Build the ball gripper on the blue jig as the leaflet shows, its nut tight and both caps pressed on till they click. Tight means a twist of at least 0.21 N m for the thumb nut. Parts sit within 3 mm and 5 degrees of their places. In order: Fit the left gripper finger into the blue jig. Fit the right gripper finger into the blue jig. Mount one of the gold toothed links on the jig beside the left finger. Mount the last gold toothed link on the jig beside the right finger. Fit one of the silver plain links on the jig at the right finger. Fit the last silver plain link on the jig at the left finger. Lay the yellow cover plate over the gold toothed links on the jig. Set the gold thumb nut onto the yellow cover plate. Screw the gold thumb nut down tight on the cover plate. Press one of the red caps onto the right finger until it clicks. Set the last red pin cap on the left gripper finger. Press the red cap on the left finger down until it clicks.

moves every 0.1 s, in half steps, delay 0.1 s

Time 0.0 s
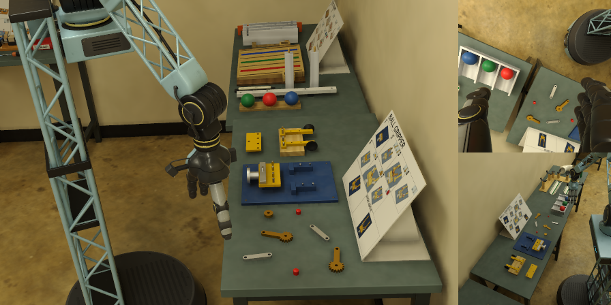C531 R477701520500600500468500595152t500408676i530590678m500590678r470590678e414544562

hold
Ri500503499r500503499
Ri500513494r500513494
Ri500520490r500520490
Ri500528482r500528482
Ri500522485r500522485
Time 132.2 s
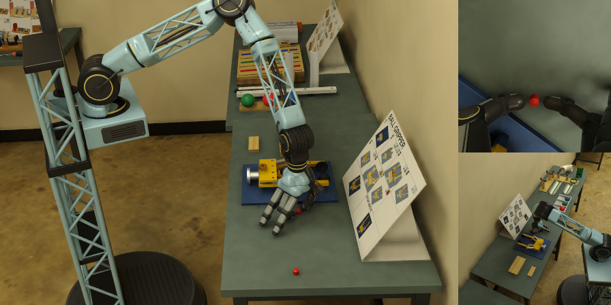C531 R536777607500600500422500437026t500474657i530625657m500524659r470625657e496623676

Rt500504500m500496501
Rt500503501m500496501
Rt500503501m500496501
Rm500496501
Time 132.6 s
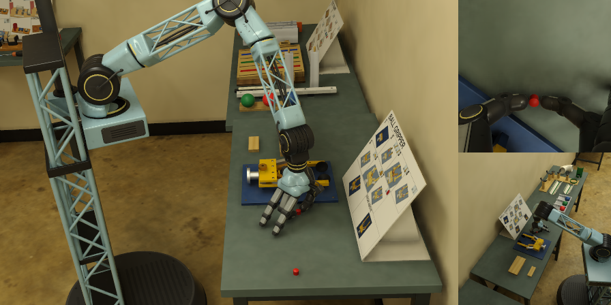C531 R536777607500600500422500437017t500478657i530625657m500519659r470625657e496623676

Rt500503500m500496501
Rt500503500m500496501
Rt500502499i500498501m500496498r500499501
Rt500508495i500494505m500486492r500494505
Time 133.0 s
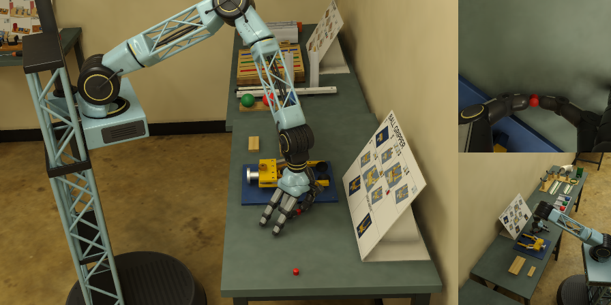C531 R536777607500600500422500437012t500480658i530625657m500516660r470625657e496623676

R499506502t500514492i500493506m500478486r500493506
Rt500515491i500492506m500476485r500493506
R499492502t500516492i500492506m500476485r500492506
R499478502501500498500i500492506r500492506
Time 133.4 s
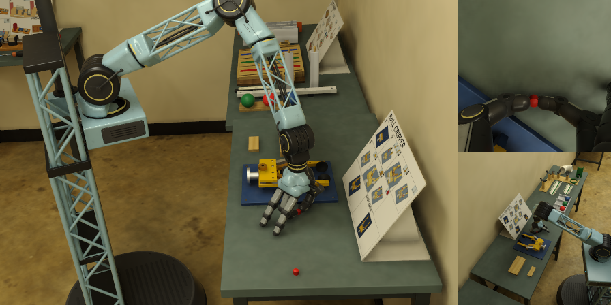C531 R535777607499600500422499437009t500481656i530621660m500514658r470621660e496624677

R501470504501496498500i500492506r500492506e489478509
R499464508501492498500i500492505r500492505e487476513
R500456525500480500500i500492505m500475484r500492505
R498448544500470500500i500492505r500492505
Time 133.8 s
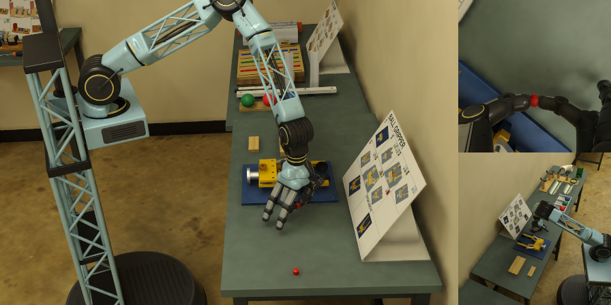C531 R536770609500600500425500434009t500482657i530610668m500514659r470610668e494620679

R497442564500460500500i500492505r500492505
R499442578502454501500i500492504r500492505
R498452580501456503500i500492504r500491504
R499468571499462502500i500492504r500494503
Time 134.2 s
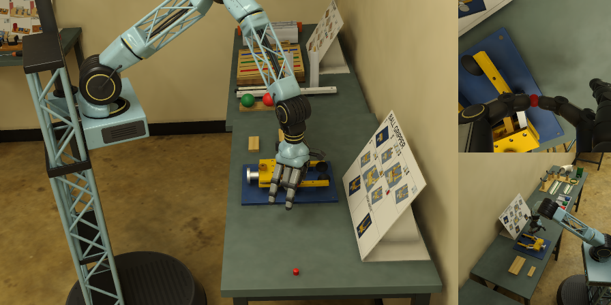C531 R535758623501600500449501414009t500482657i530601673m500514659r470601673e486607686

R499496548500476500500
R499518521502488501500r500497501
R501518503
R500508500
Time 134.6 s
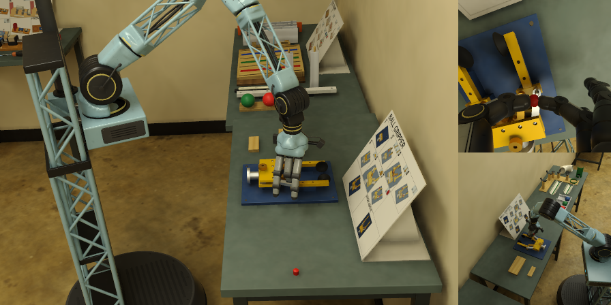C531 R535758631500600500463500407009t500482657i530594676m500514659r470595676e482603690

hold
hold
R498506493
R497510490
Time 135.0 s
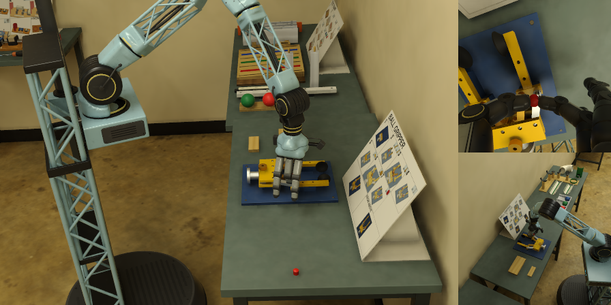C531 R535758631500600501463501407009t500482657i530594676m500514659r470594676e483603690

R498512493
R499510496
R498512499
R500512500
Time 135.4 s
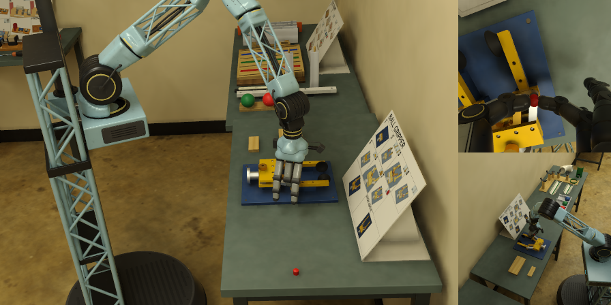C531 R535761630500600501463501407009t500482657i530594676m500514659r470594676e484605688

hold
hold
hold
R500500500
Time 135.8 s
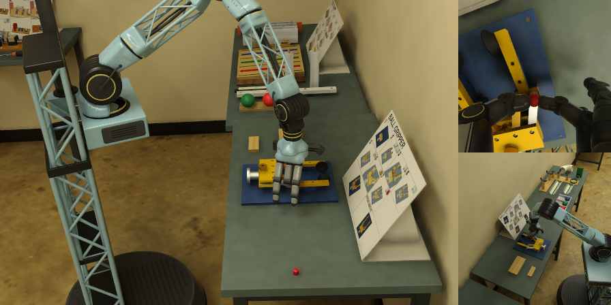C531 R534762630500600501463501407009t500482657i530594676m500514659r470594676e484606688

hold
R500504500
R500508500
R500514500
R500520500
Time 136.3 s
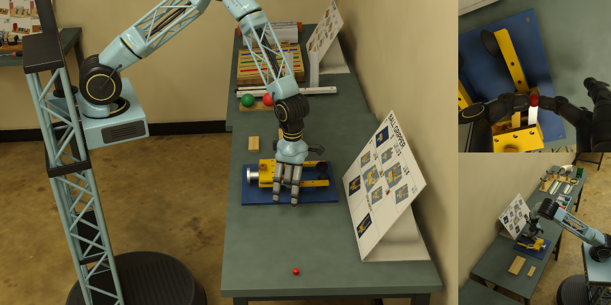C531 R535763630500600501463501407009t500482656i530594676m500514659r470594676e485606688

R500520500
R499518502
hold
R500518500
